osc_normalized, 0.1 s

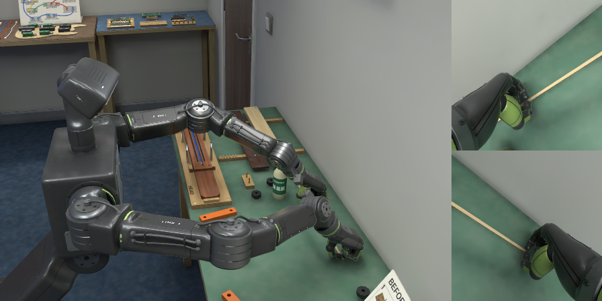R 685 -181 -4, 0 0 -100, 100 2 0, 0, tips 17 36 107, 19 54 108, 7 43 65, -10 41 59, -21 40 53. L 683 66 -3, 0 0 -100, -100 0 0, 0, tips 18 -36 106, 19 -53 108, 6 -44 65, -10 -41 58, -21 -41 53. Base. Camera 179 -1140 916, 16 86 -48, 98 -18 0

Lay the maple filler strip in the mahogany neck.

[-0.001, 0.000, 0.029, 0.000, 0.000, 0.000, 1.00, 0.000, 0.000, 0.000, 0.000, 0.000, 0.000, 0.000, 0.000, 0.000, 0.000, 0.000, 0.000, 0.000, 0.000, 0.000, 0.000, 0.000, 0.027, 0.000, 0.000, 0.000, 1.00, 0.000, 0.000, 0.000, 0.000, 0.000, 0.000, 0.000, 0.000, 0.000, 0.000, 0.000, 0.000, 0.000, 0.000, 0.000, 0.000, 0.000, 0.000]
